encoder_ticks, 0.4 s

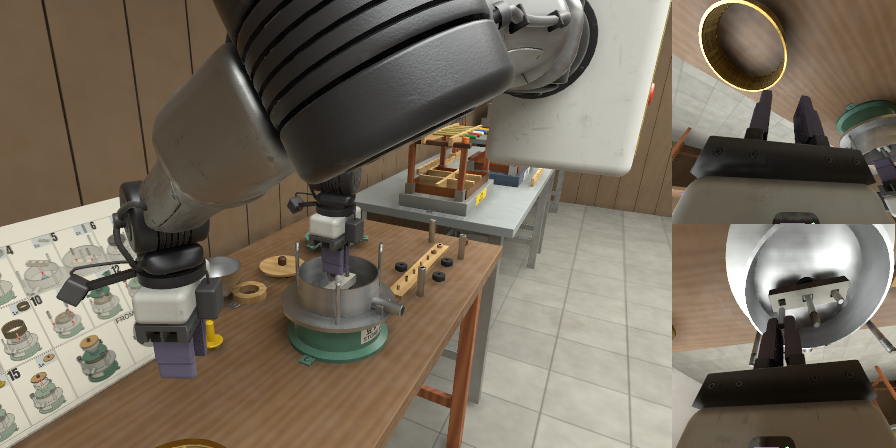R joints 68 -9 -102 92 68 -83 -77, 321 174 165, 0 0 -100, 4 -100 0, 6. L joints 93 95 -123 116 76 -64 56, 306 521 189, -1 0 -100, 53 -85 0, 30. Torso joints 435. Base. Camera -71 789 505, 51 -79 -34, -84 -54 1
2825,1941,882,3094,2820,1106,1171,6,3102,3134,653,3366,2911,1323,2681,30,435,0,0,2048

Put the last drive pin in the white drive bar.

2817,1941,875,3088,2812,1114,1168,0,3102,3135,653,3365,2911,1324,2680,30,435,0,0,2048
